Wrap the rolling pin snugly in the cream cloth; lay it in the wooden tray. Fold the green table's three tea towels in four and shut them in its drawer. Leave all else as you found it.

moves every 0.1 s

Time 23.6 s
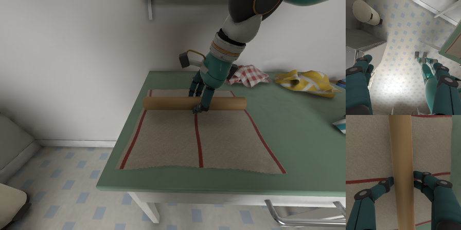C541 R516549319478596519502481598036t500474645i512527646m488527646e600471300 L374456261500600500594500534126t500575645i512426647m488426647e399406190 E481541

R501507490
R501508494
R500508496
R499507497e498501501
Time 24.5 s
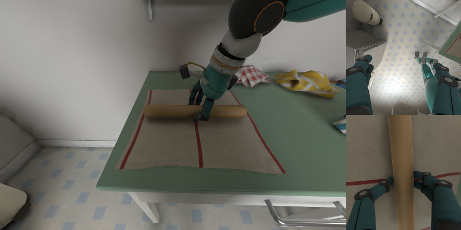C541 R516553316478596519502481598036t500474645i512527646m488527646e600473300 L374456261500600500594500533126t500575645i512426647m488426647e399406190 E481541

R500503500
R500504500
R500503500
hold
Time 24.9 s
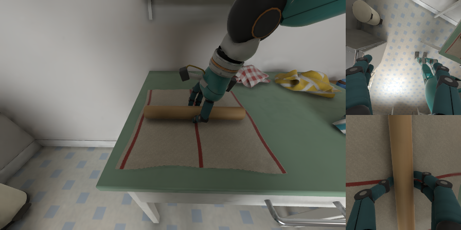C541 R516555317477596519502481598036t500474645i512527646m488527646e600474300 L374456261500600500594500534126t500575645i512426647m488426647e399406190 E481541

hold
R500502500t500511497i500492498m500492498
Rt500499500i500499500m500499500
Rt500498500i500501500m500501500
Rt500497500i500502500m500502500
Rt500497500i500504500m500504500
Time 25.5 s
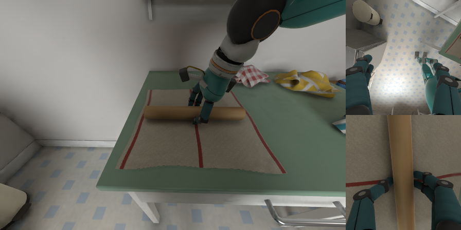C541 R516555317477596519502481598040t500472645i512529646m488528646e600474300 L374456261500600500594500533126t500575645i512426647m488426647e399406190 E481541

Rt500491500i500508500m500508500
Rt500484500i500512500m500512500
Rt500482500m500511500
Rt500484500
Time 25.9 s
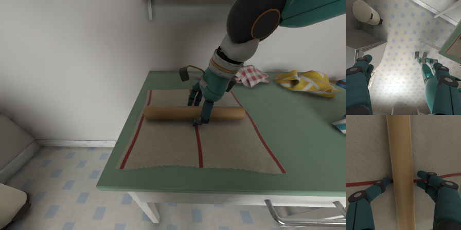C541 R516555317477596519502481598061t500461644i512539646m488539646e600474300 L374456261500600500594500534126t500575645i512426647m488426647e399406190 E481541

Rt500487501
Rt500490501
hold
R501498498t500493501
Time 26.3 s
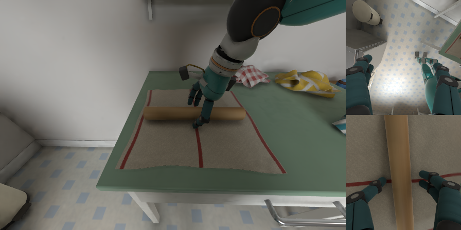C541 R516554317477596519502481598070t500454645i512541646m488542646e600474300 L374456261500600500594500534126t500575645i512426647m488426647e399406190 E481541

R501490497t500494501
R501481498t500499501
R501477498t500506500
R500479497499500499500i500498501m500497501
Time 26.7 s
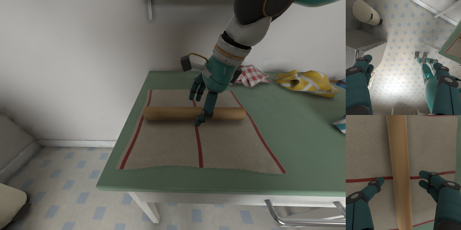C541 R517547316477595519502481598074t500450646i512541646m488542646e601470299 L374456261500600500594500534126t500575645i512426647m488426647e399406190 E481541

R499481494497500497500t500506500
R500481493496500495500t500510499i500495500m500495500
R500481492495501494500t500503500i500497500m500498500
R499481492495501495500t500508499i500492499m500492499
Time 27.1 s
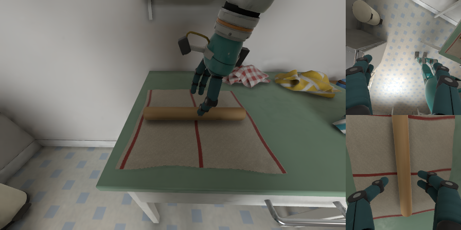C541 R517539313484598514501486599061t500459645i512538647m488538647e599465301 L374456261500600500594500534126t500575645i512426647m488426647e399406190 E481541

R499481493495501495500t500505500i500495500m500495500
R499485494496500496500
R499493497498500498500t500504500i500497500m500497500
R500499500t500512498i500491499m500491499
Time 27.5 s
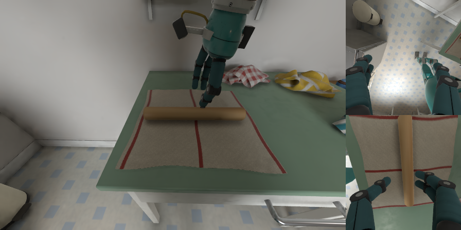C541 R517533310489599509501491600051t500465645i512533646m488533646e597462302 L374456261500600500594500534126t500575645i512426647m488426647e399406190 E481541

Rt500501500i500501500m500501500
Ri500503500m500502500
B499500496
Rm500502500 B498499484
